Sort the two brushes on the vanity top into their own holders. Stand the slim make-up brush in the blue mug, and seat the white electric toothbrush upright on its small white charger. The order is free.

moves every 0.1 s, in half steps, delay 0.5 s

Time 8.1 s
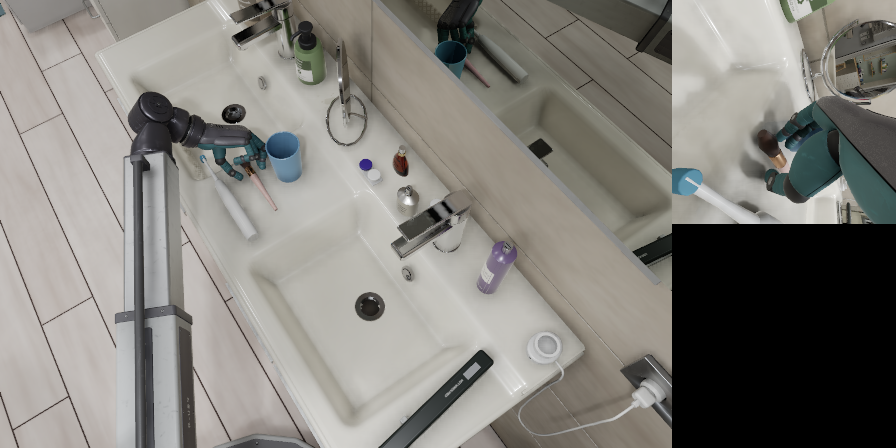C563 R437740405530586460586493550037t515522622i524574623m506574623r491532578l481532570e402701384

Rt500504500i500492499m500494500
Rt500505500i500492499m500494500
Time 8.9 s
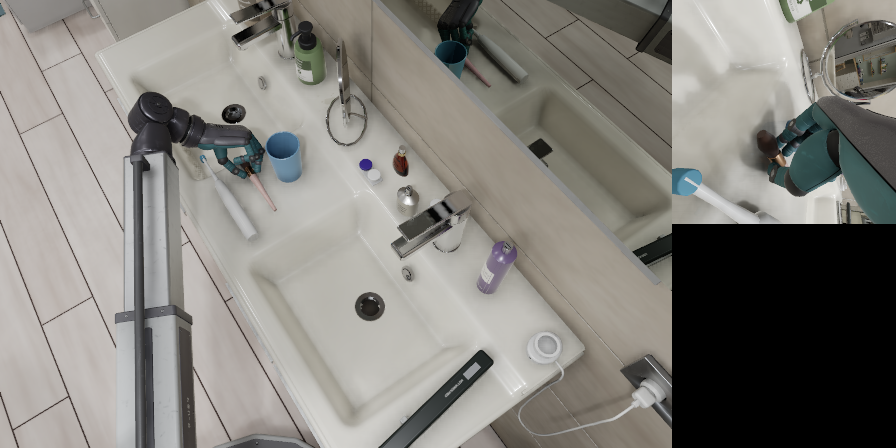C563 R437740405530586460586493550015t515531622i524561623m506561624r491532578l481532570e402701384

Rr500499496l502499496
R503498501t501514495i499493498m499491496r500499496l502500496
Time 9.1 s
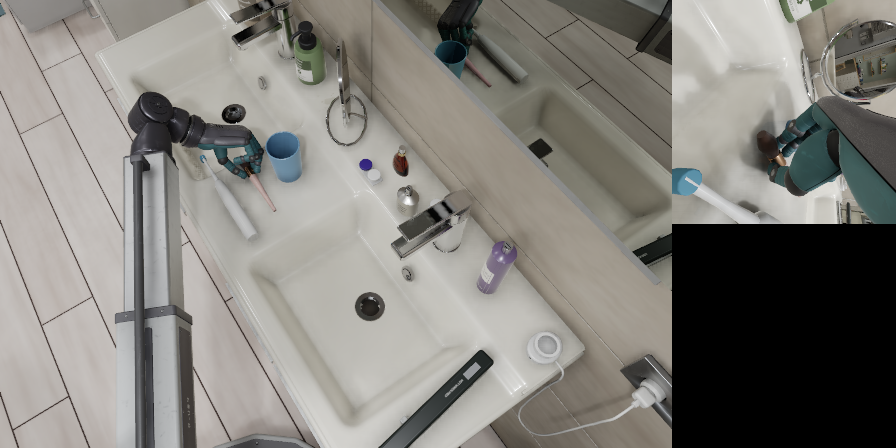C563 R437740405530586460586493550015t515530622i524560622m506561624r491532578l481532570e402701384

R503490501r500499496l501499496
R502478499r500499496l501499496
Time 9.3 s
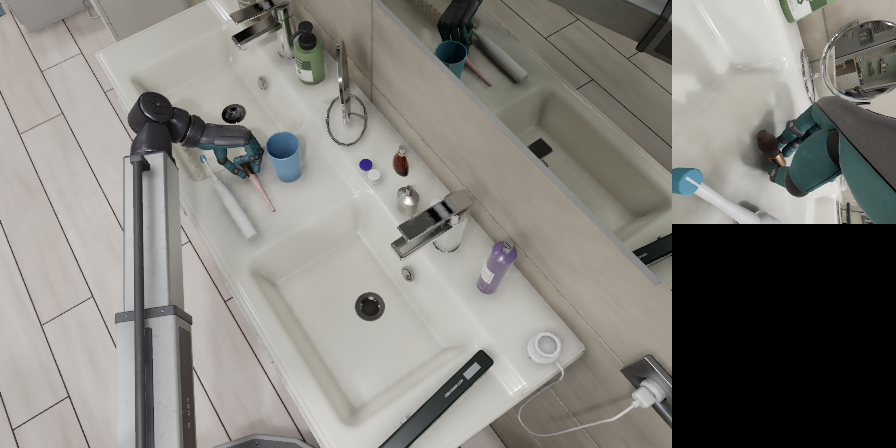C563 R437740405530586460586493550014t515532622i524560622m507560623r491531578l482532570e402701384

R500464500t501512496i499495499m500493497r500499496l501499496
R501454502t501510497i500496499m500494498r500499496
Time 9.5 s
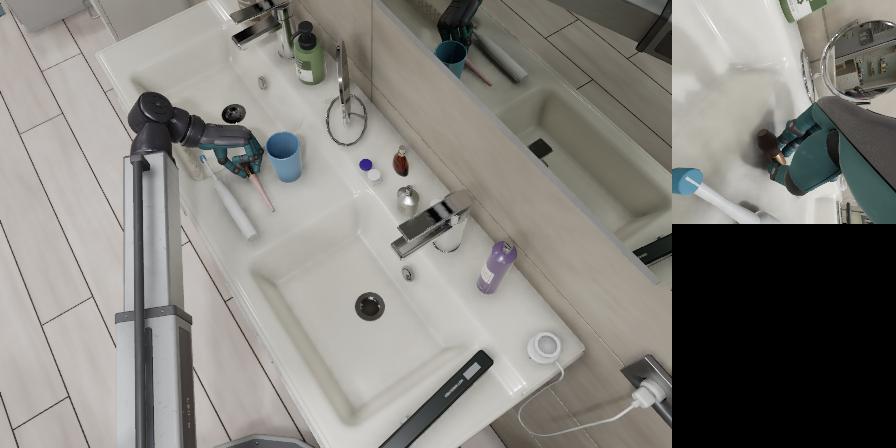C563 R437740405530586460586493550013t515533622i523560622m506560623r492531575l483531567e402701384

R503450501r500499496
R502456499t500510497r500499496l500501499
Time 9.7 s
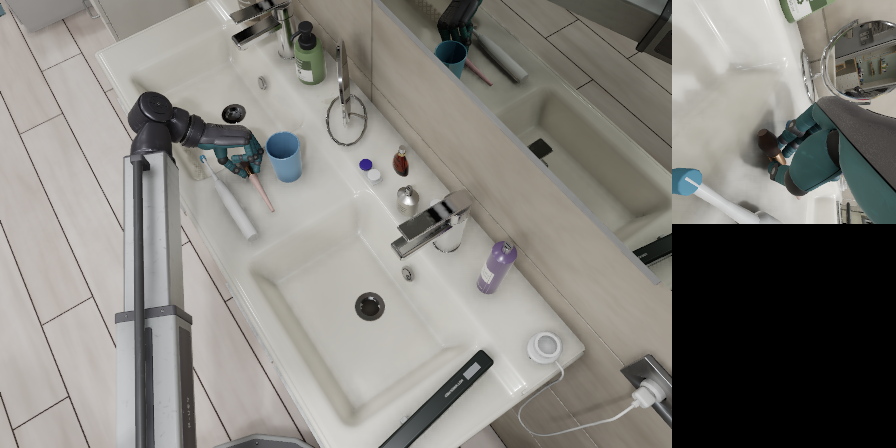C563 R437740405530586460586493550012t515532622i523560622m506559623r492530573l484531564e402701384

R502468499r500500496l500501499
R503482501
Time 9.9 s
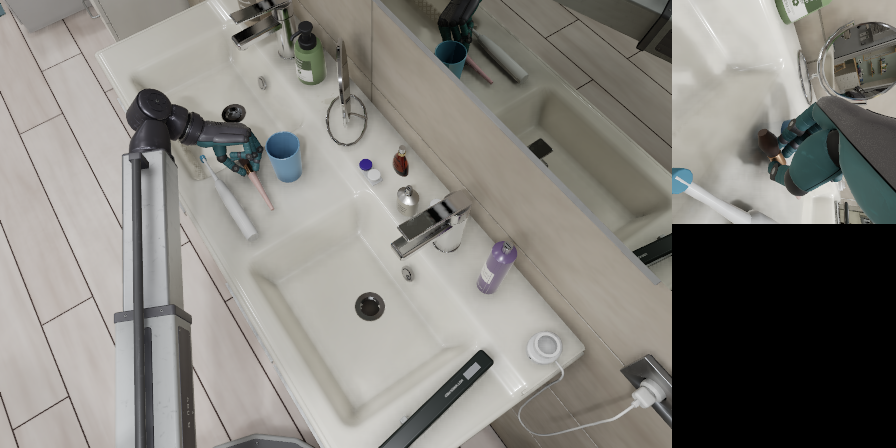C563 R437737405530586460586493550012t515532622i523560622m506559623r492529571l484530561e402699384

R503492501
Ri499496499r500500497l500501500
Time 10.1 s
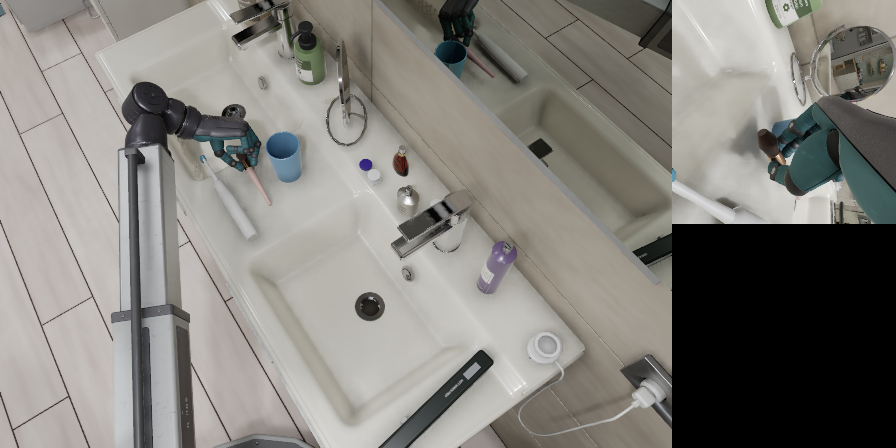C563 R436732405530587460586493550013t515532622i524560622m507560623r492529569l484530559e401695384

hold
hold
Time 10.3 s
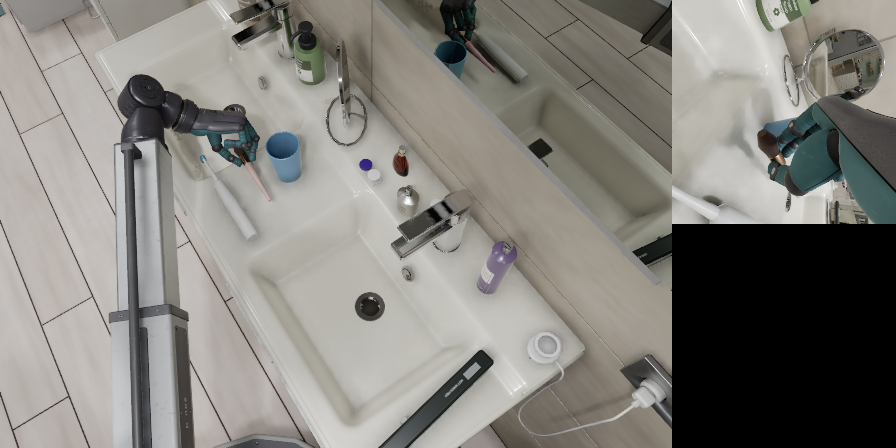C563 R436728405530587460586493550013t515532622i524560622m507560624r492528567l484530558e402691384

R503492501503502503500
R504484500508502505500
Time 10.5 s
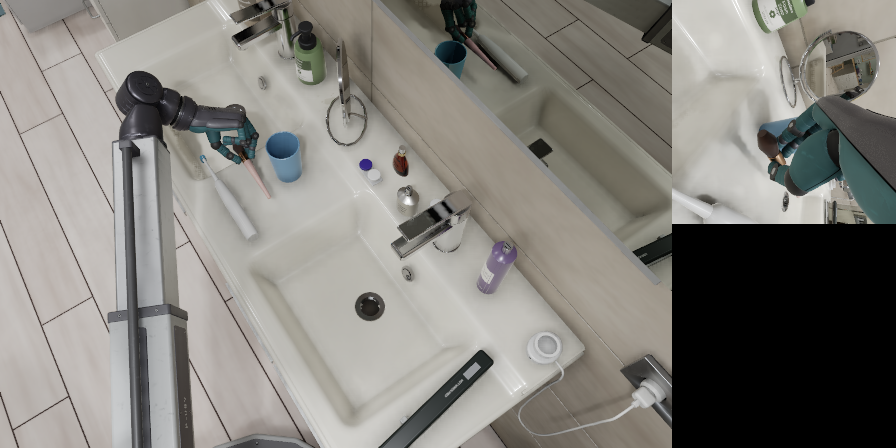C563 R437726405530587460586493550013t515532622i524560622m507560624r492528566l483531557e402689384

R506470498518502508500
R507458497526504512500
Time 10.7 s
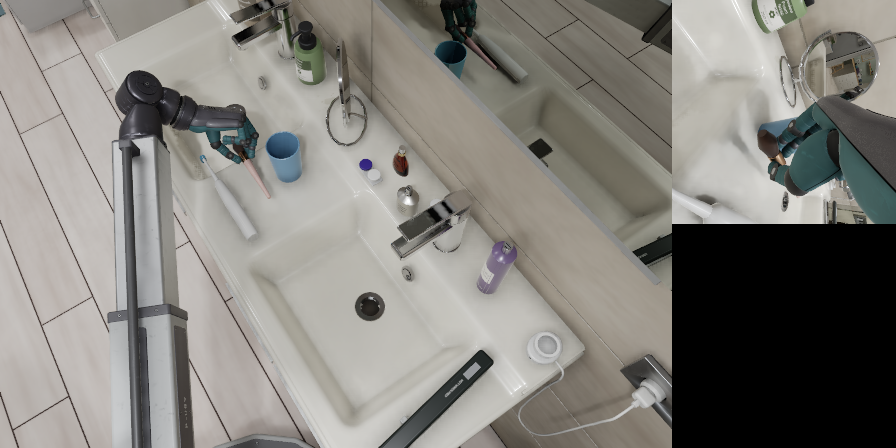C563 R437726405530586460586493550013t515532622i524560622m507560624r492528565l483531557e402689384

R507450497531504514500
R507448497534504515500
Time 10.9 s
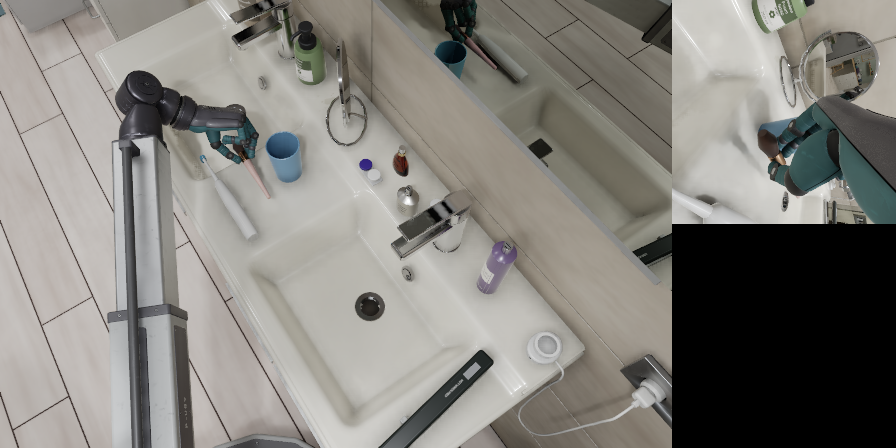C563 R436726405530587460586493550013t515532622i524560622m507560624r492528564l483531557e402689384

R507446495534504515500
R509448496534506515500
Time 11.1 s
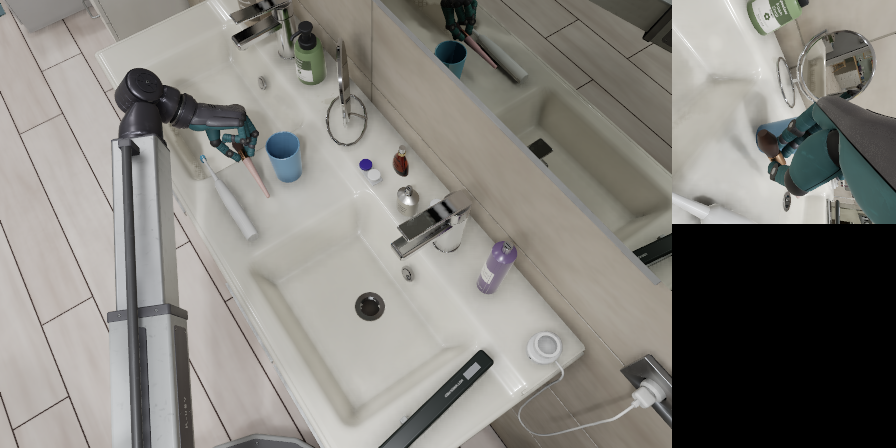C563 R437724405528589463587493549013t515532622i524560622m507560624r492528564l483531557e402687384

R509450496534506515500
R509450496534504515500
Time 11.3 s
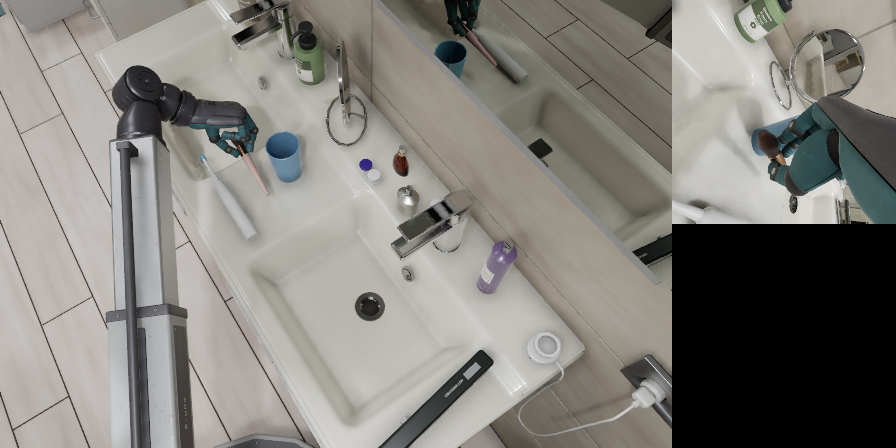C563 R437720405523593472588492546013t515532622i524560622m507560624r492528564l483531557e404682380

R510452498532504516500
R513456499532504516500
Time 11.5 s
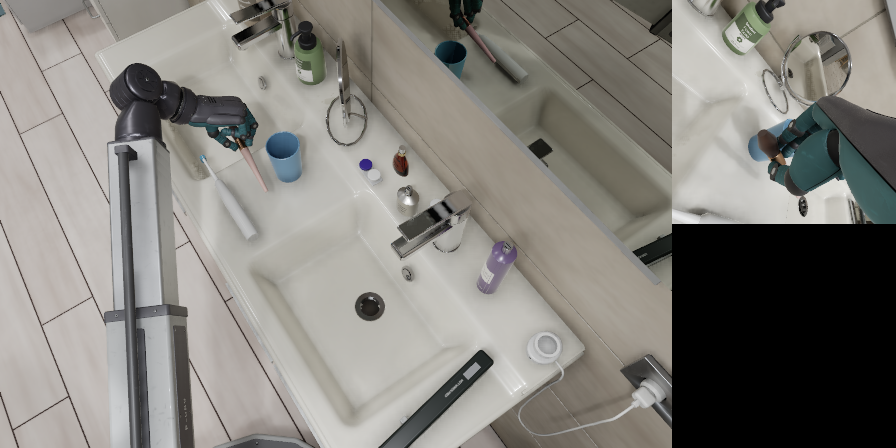C563 R437714405518597484589491544013t515532622i524560622m507560624r492528564l483531557e407677376

R517460500534506515500
R519466499534506515500
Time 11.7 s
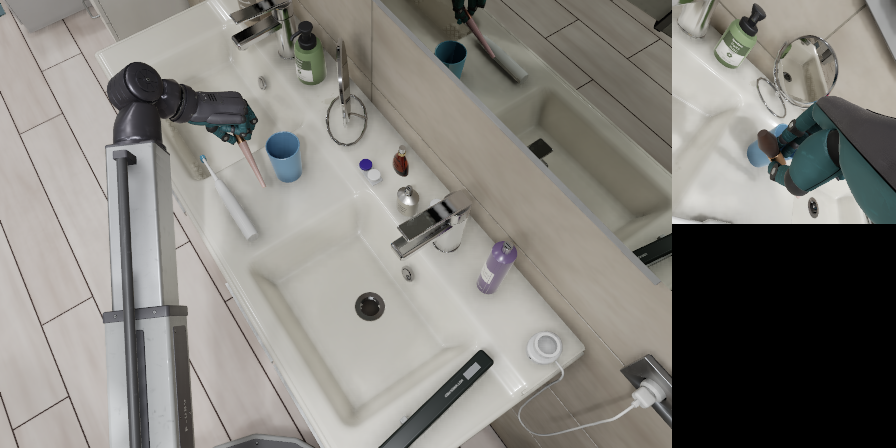C563 R438709405512599495591491541013t515532622i524560622m507560624r492528564l483531557e409672371

R522470500534504515500
R524474501534504515500
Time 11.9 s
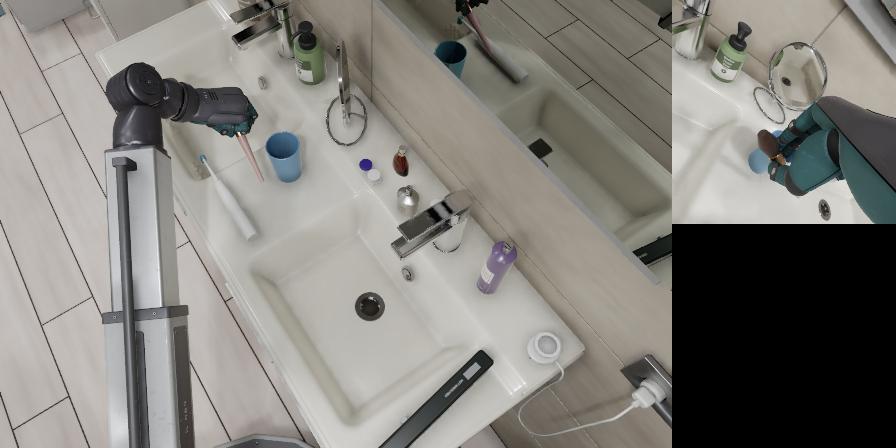C563 R438704405507600507592491539013t515532622i524560622m507560624r492528564l483531557e412667366

R529478502534506515500
R531482503534506515500
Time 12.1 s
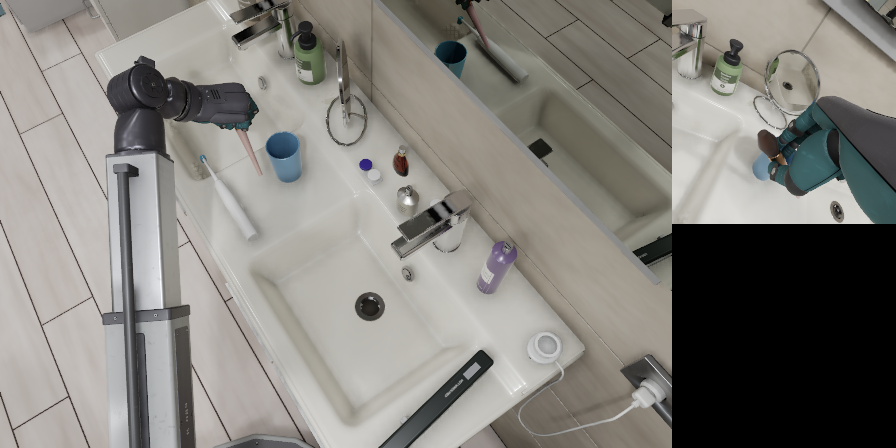C563 R439699405501598518593492536013t515532622i524560622m507560624r492528564l483531557e414664361

R534488506534504515500
R534490506534504515500
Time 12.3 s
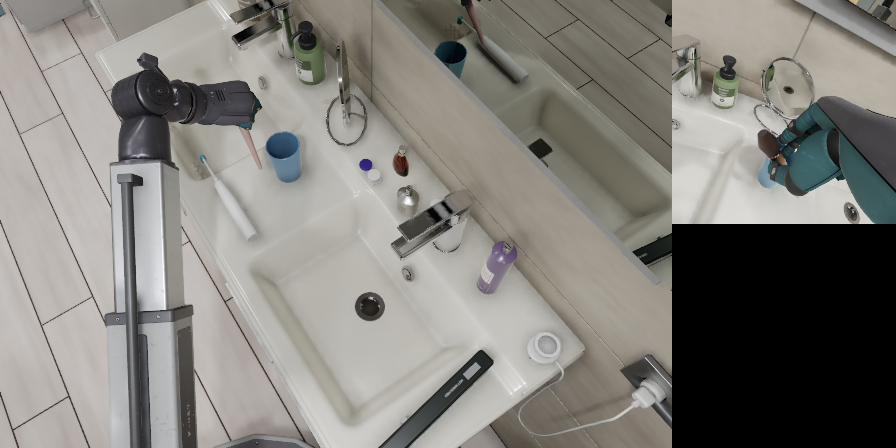C563 R441696406497595530594493534013t515532622i524560622m507560624r492528564l483531557e417662357

R536494505532504516500
R536496505529504515500
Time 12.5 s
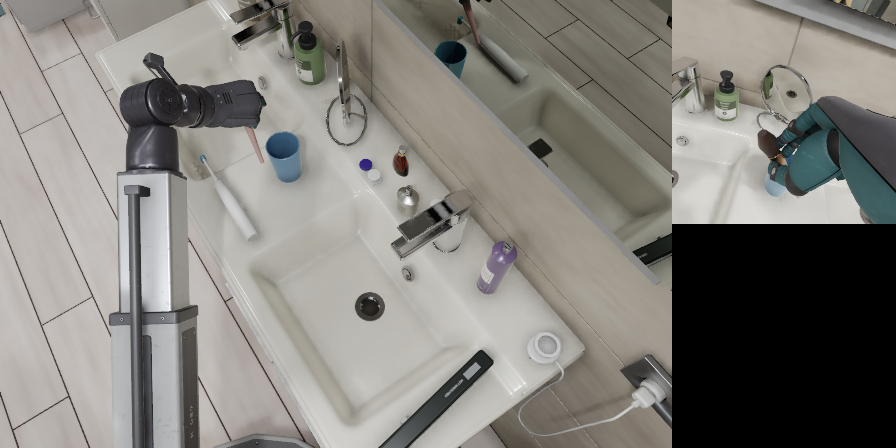C563 R443693406492591541595494531013t515532622i524560622m507560624r492528564l483531557e421662353

R530500506523504510500
R519502505517504506500
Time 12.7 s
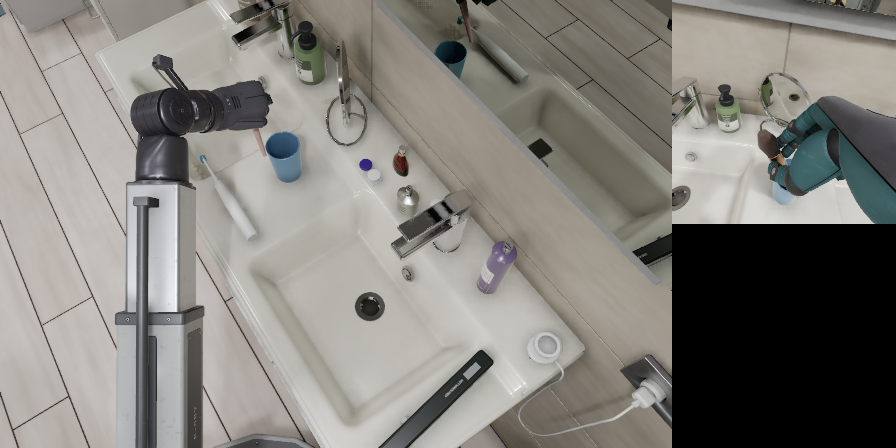C563 R446691407488585552596495529013t515532622i524560622m507560624r492528564l483531557e425662349

R510502503
R505500502
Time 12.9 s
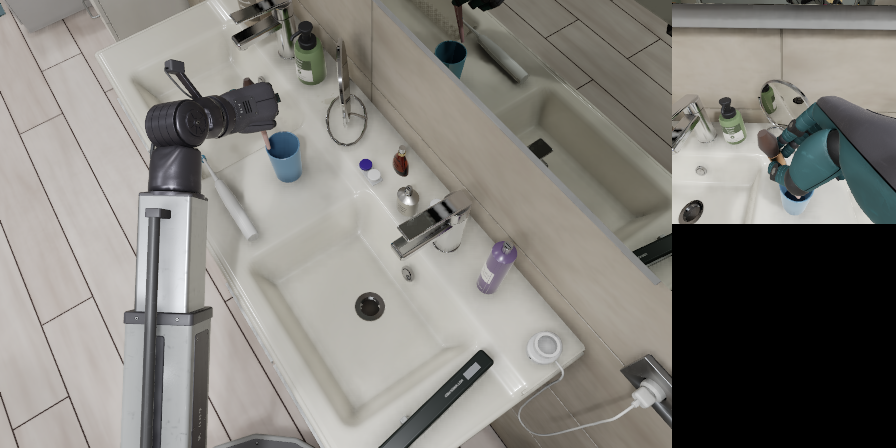C563 R450690408485577562596498527013t515532622i524560622m507560624r492528564l483531557e429665345

hold
hold
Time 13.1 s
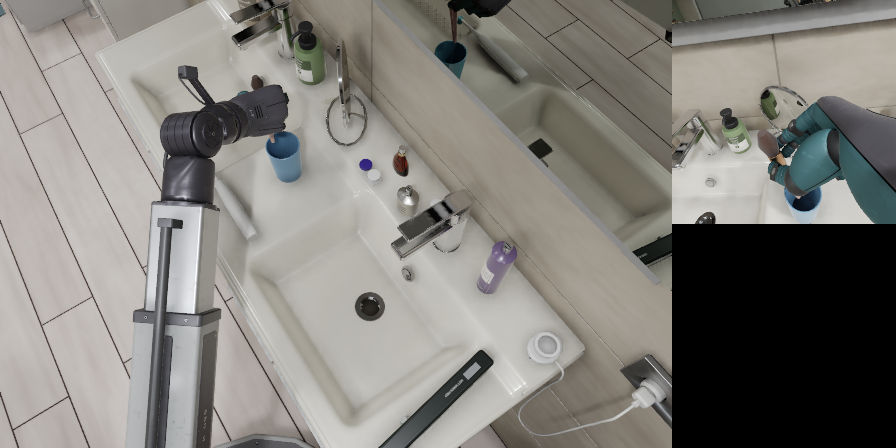C563 R453689409482570569597500526013t515532622i524560622m507560624r492528564l483531557e433667343

hold
hold
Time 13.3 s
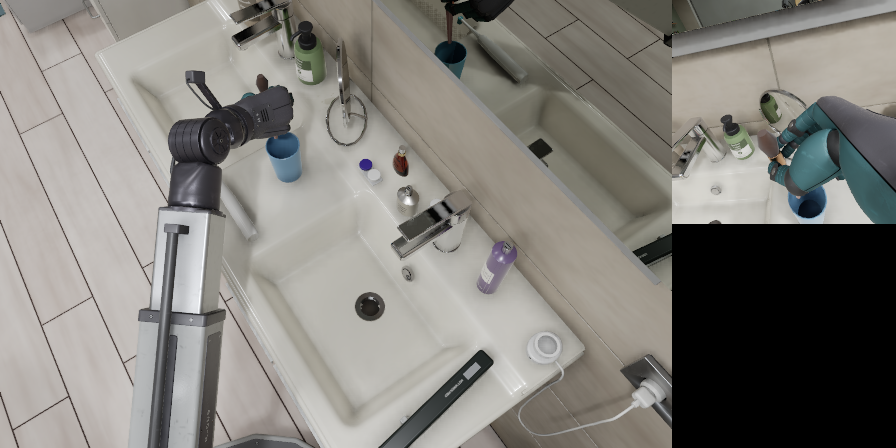C563 R455689409481565573597500524013t515532622i524560622m507560624r492528564l483531557e435669341

R500500500
R498500501
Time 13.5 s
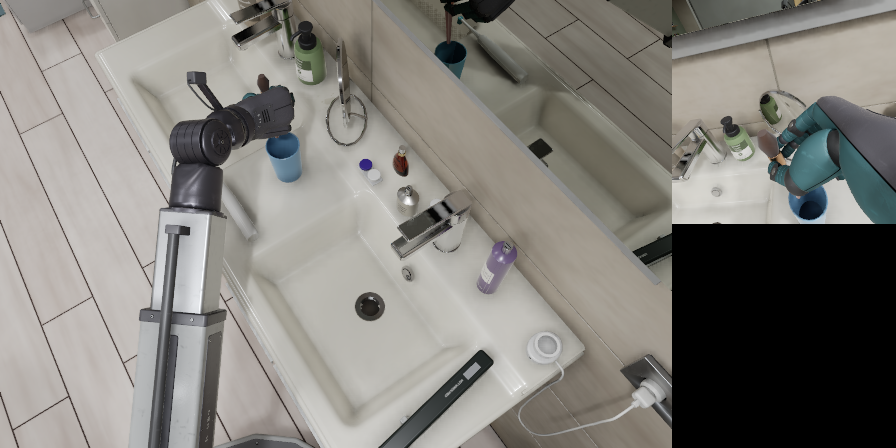C563 R455689409481565574597500524013t515532622i524560622m507560624r492528564l483531557e435670341

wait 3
R505508502498500501500
R507516502496500500500
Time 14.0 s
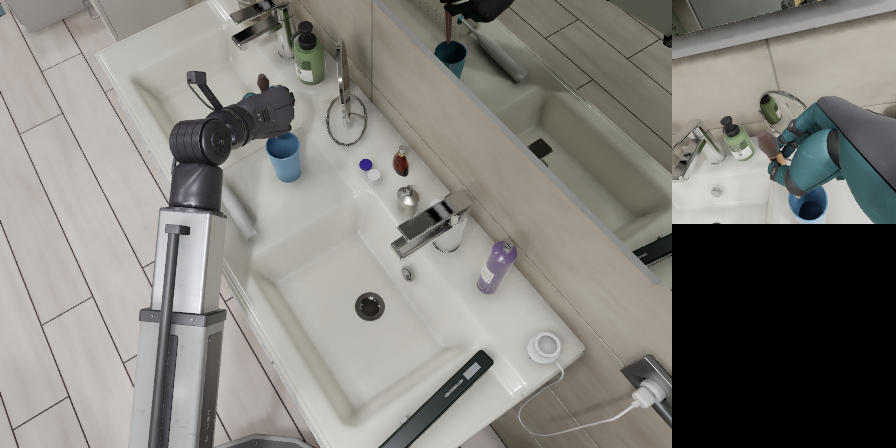C563 R455689409482565573597500524013t515532622i524560622m507560624r492528564l483531557e435669341

R511532500493500498500
R510546498491500499500
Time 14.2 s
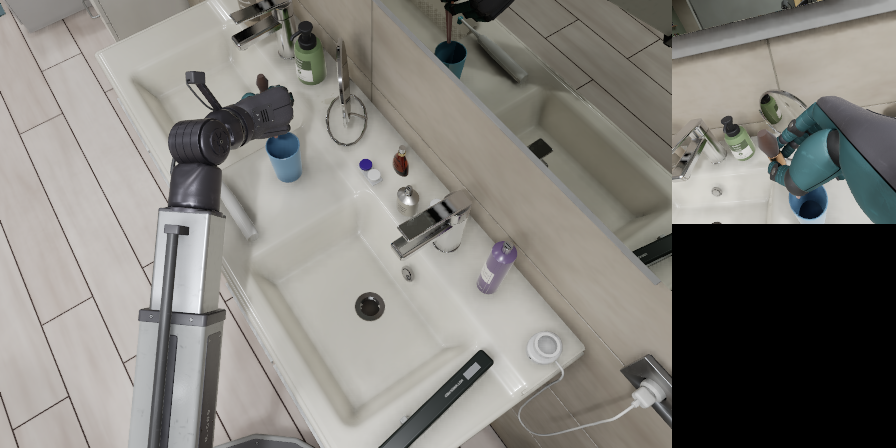C563 R454689409482565573597500524013t515532622i524560622m507560624r492528564l483531557e435669341

R509558496
R506564493
R505566490
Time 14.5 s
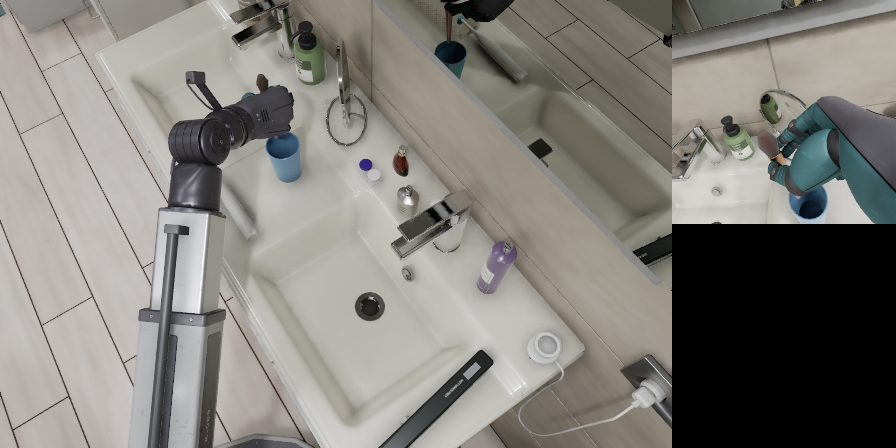C563 R455689409482566573597500524013t515532622i524560622m507560624r492528564l483531557e435670341

R505562490
R503548492
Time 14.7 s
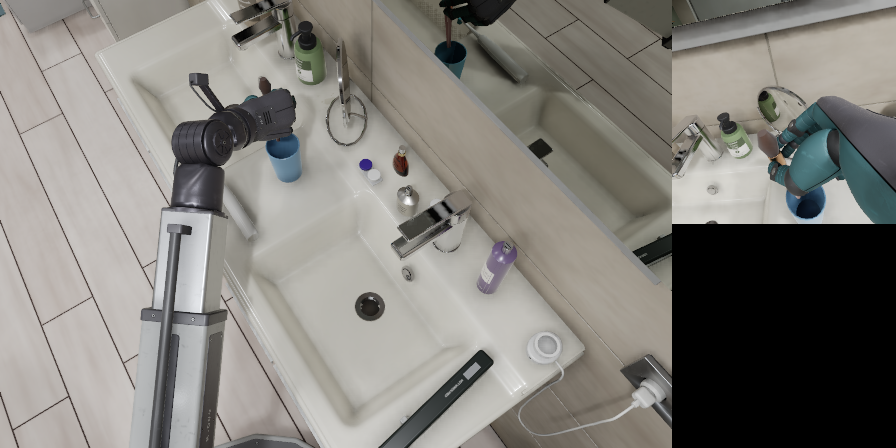C563 R456692409482567572597500524013t515532622i524560622m507560624r492528564l483531557e435671342

R502534495
R503524497
